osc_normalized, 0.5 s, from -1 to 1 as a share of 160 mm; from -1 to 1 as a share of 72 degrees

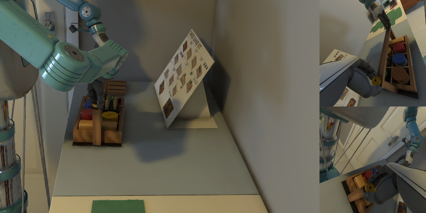R 329 13 160, 0 0 -100, -36 93 0, 26, tips 15 26 124, 24 67 125, 6 67 125. L 344 327 160, -1 1 -100, -66 75 2, 29, tips 15 -25 125, 24 -68 126, 7 -69 126. Base. Camera 390 -1411 800, 9 91 -41, 100 -8 5

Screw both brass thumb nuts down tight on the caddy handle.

[0.004, -0.001, -0.004, 0.000, 0.005, 0.673, 0.45, 0.000, 0.000, 0.000, 0.000, 0.009, 0.001, 0.000, 0.000, 0.000, 0.005, -0.003, 0.004, 0.004, -0.006, 0.669, 0.42, 0.000, 0.000, 0.000, 0.000, 0.000, 0.000, 0.000, 0.000, 0.000, 0.000, 0.000, 0.000]
